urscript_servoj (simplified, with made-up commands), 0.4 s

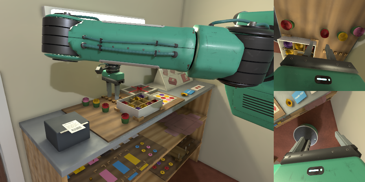R joints 147 79 -129 124 -73 99 -137, 412 -406 1074, 0 0 -100, 0 -100 0, 110. L joints 95 51 -105 99 -88 79 -29, 597 292 887, -1 -1 -100, 97 23 -1, 44. Torso joints 592. Base. Camera -106 654 1195, 77 -55 -33, -57 -82 4
right: servoj([2.5580, 1.3858, -2.2460, 2.1716, -1.2686, 1.7274, -2.3903])
right: rq_move(0)
left: servoj([1.6520, 0.8909, -1.8243, 1.7300, -1.5383, 1.3717, -0.5079])
left: rq_move(153)
set_torso([0.592])
set_base([0.000, 0.000, 0.0000])

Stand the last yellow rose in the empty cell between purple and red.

right: servoj([2.5591, 1.3872, -2.2455, 2.1727, -1.2685, 1.7291, -2.3899])
left: servoj([1.6210, 0.8381, -1.7978, 1.4493, -1.5058, 1.3838, -0.7358])
set_base([0.000, 0.000, 0.0002])
